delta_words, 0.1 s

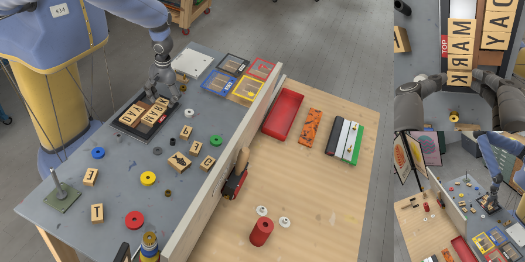R -45 887 976, 4 100 0, -89 3 46, 51, tips 0 -37 176, 15 36 178, -15 37 178. Base. Camera 938, 8 73 68, 99 -11 0

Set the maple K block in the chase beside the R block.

R down 3 near 2 tipaway 1 tipleft 2 close 15t500508498i500493499m500492498 B500500500
